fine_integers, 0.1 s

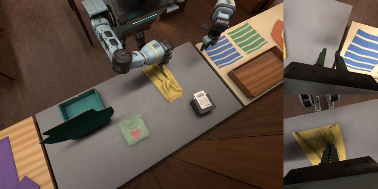R 380 36 60, -1 1 -100, -5 100 1, 4. L 445 342 140, 0 0 -100, -1 100 0, 29. Base. Camera 783 -379 956, -28 18 -94, 49 87 2
38042,3588,6029,780,-31302,-219,405,44478,34242,14002,-168,31388,-55,2895,0,0,0

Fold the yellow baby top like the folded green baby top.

37281,2202,5029,917,-31298,-218,618,44477,34241,13973,-168,31392,-47,2895,-6,-5,0
